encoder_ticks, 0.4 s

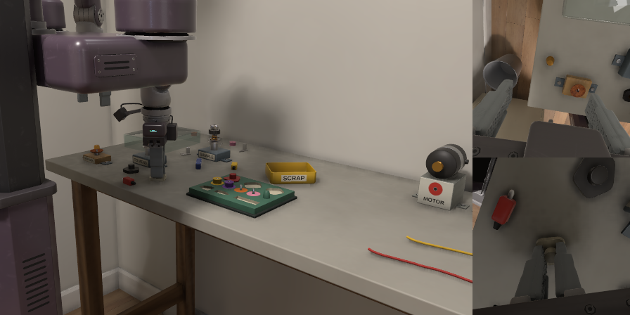R joints -49 32 68 80 60 0 40, 238 18 22, 0 0 -100, 78 63 0, 14. L joints 32 21 38 117 0 4 -32, 283 327 152, -1 -1 -100, 0 -100 1, 94. Torso joints 819. Base. Camera -479 -793 356, 75 60 -27, 63 -78 2
1488,2411,2822,2956,2732,2048,2507,14,2407,2283,2483,3382,2052,2097,1684,94,819,0,0,2048

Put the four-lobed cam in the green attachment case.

1532,2331,2811,3046,2706,2049,2483,0,2406,2282,2483,3383,2050,2097,1687,94,819,0,0,2048
